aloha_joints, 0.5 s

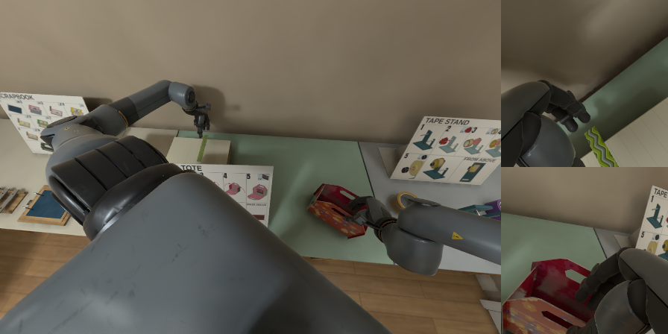R joints 99 66 -124 131 -155 42 -56, 421 -116 194, -2 25 -97, 100 5 -1, 28, tips 17 25 123, 26 69 124, 6 70 124, -13 40 66. L joints -17 69 6 76 -111 61 -164, 381 578 122, -31 -22 -92, -75 -54 38, 66, tips 16 -5 123, 27 -88 125, 6 -88 124, -13 -40 66. Torso joints 823. Base. Head 40 60. Camera 100 42 741, 38 32 -87, 64 -77 0
[-0.305, 1.199, 0.107, 1.331, -1.942, 1.061, -2.862, 0.69, 0.016, -0.005, 0.123, 0.027, -0.088, 0.125, 0.006, -0.088, 0.124, -0.013, -0.040, 0.066, 1.730, 1.157, -2.157, 2.290, -2.710, 0.734, -0.984, 0.29, 0.017, 0.025, 0.123, 0.026, 0.069, 0.124, 0.006, 0.070, 0.124, -0.013, 0.040, 0.066, 0.823, 0.000, 0.000, 0.000, 0.698, 1.049]

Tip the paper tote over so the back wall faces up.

[-0.303, 1.198, 0.105, 1.330, -1.943, 1.061, -2.862, 0.70, 0.016, -0.006, 0.123, 0.027, -0.088, 0.125, 0.006, -0.089, 0.124, -0.013, -0.040, 0.066, 1.652, 1.107, -2.119, 2.255, -2.755, 0.765, -0.952, 0.15, 0.018, 0.035, 0.121, 0.025, 0.062, 0.124, 0.006, 0.064, 0.124, -0.013, 0.040, 0.066, 0.823, 0.000, 0.000, 0.000, 0.697, 1.048]
